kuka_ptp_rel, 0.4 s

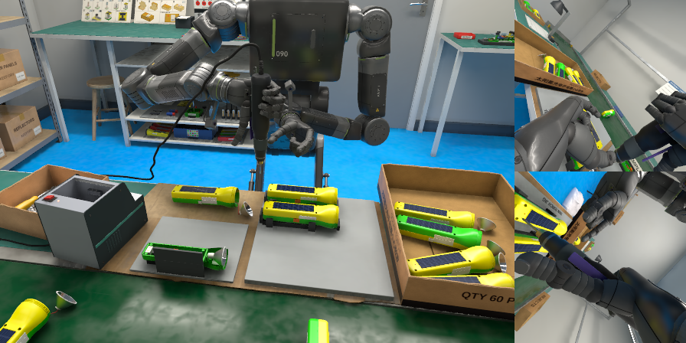R joints 42 47 -45 120 -90 26 60, 479 -37 1019, 86 50 -5, -51 86 -10, 20, tips 120 -2 27, 20 36 83, 5 31 82, -14 37 82, -27 34 82. L joints 8 10 -68 116 104 82 -21, 383 -10 906, 89 -46 -5, -46 -89 1, 45, tips 15 -5 124, 15 -87 125, 7 -43 72, -10 -40 62, -22 -40 55. Torso joints 270. Camera 1252 2 1322, -86 -9 -50, -10 99 1

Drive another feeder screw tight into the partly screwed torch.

R: PTP_REL {A1 -9.78, A2 15.11, A3 14.74, A4 0.13, A5 16.76, A6 -2.24, A7 -9.91}
R: GRIP(18.9)
L: PTP_REL {A1 -0.56, A2 2.38, A3 -0.04, A4 3.29, A5 0.74, A6 -0.23, A7 -0.90}
L: GRIP(54.3)
L: SET_thumb({thumb_x 0.0, thumb_y 1.3, thumb_z -0.1})
L: SET_index({index_x -0.4, index_y -1.7, index_z 0.0})
L: SET_middle({middle_x -1.0, middle_y 0.1, middle_z 1.2})
L: SET_ring({ring_x 0.3, ring_y 0.4, ring_z 2.3})
L: SET_little({little_x -0.3, little_y 0.0, little_z 2.4})
